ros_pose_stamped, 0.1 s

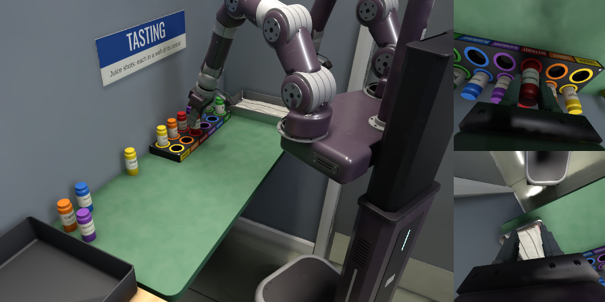R 361 -163 150, 0 0 -100, -17 98 0, 44. L 527 216 83, 31 13 -94, -41 91 -1, 36. Base. Camera -466 854 706, 66 -52 -54, -61 -79 2
right_pose: {position: {x: 0.3612, y: -0.1632, z: 0.1496}, orientation: {x: 0.088, y: -0.996, z: 0.000, w: 0.001}}
right_gripper: {position: 0.0444}
left_pose: {position: {x: 0.5274, y: 0.2156, z: 0.0825}, orientation: {x: -0.210, y: 0.962, z: 0.032, w: 0.169}}
left_gripper: {position: 0.0361}
base: {forward: 0.0000, left: 0.0000, turn_left: 0.000}

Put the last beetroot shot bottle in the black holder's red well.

right_pose: {position: {x: 0.3610, y: -0.1632, z: 0.1497}, orientation: {x: 0.088, y: -0.996, z: 0.000, w: 0.000}}
left_pose: {position: {x: 0.5266, y: 0.2153, z: 0.0756}, orientation: {x: -0.210, y: 0.962, z: 0.032, w: 0.169}}
left_gripper: {position: 0.0319}
base: {forward: -0.0001, left: -0.0001, turn_left: 0.000}
